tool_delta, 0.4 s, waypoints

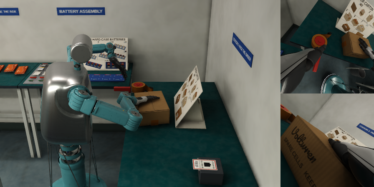R 31 1019 1814, 38 90 22, 79 -44 44, 31, tips 54 104 75, 27 144 96, 4 154 100. L -198 893 2148, -15 42 -89, -71 -67 -20, 29, tips 55 -104 75, 27 -143 97, 4 -153 102. Base. Camera 1066, -1 45 90, 100 1 0

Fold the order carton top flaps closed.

R500495507503499499486t507497500i501493507m500495506 L469473487501525446499t500500500i500500500m500500500 B500500500
